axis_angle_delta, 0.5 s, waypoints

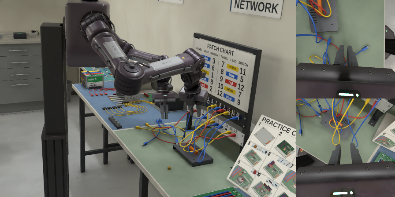R 493 -249 283, 27 33 -91, 77 -64 0, 23. L 430 32 157, 4 -33 -94, -100 -8 -1, 8. Base. Camera 15 -1594 805, 19 93 -31, 98 -18 4

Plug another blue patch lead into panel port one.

right rotation: -0.91 0.36 0.21 0.1
left position: 4.4 -0.4 -7.1; rotation: 0.17 0.01 -0.99 8.4; gripper: 2.3
base: 0.0 0.0 0.0
